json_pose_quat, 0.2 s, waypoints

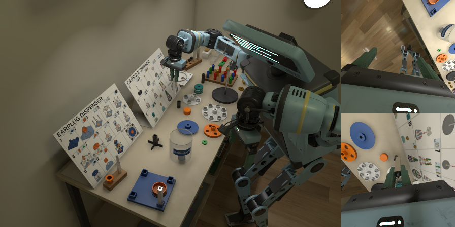R 433 -419 209, 0 0 -100, 71 -70 0, 15. L 397 290 356, 0 -1 -100, 0 -100 1, 110. Base. Camera 779 866 1048, -19 -75 -63, -97 24 1
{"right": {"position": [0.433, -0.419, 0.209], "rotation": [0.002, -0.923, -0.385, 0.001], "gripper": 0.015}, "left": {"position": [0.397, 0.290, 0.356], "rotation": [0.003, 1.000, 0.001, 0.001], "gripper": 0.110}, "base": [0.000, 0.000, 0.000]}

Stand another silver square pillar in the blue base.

{"right": {"position": [0.434, -0.419, 0.210], "rotation": [0.001, -0.923, -0.385, 0.001], "gripper": 0.007}, "left": {"position": [0.398, 0.291, 0.356], "rotation": [0.004, 1.000, 0.001, 0.000]}, "base": [0.028, 0.031, 0.000]}
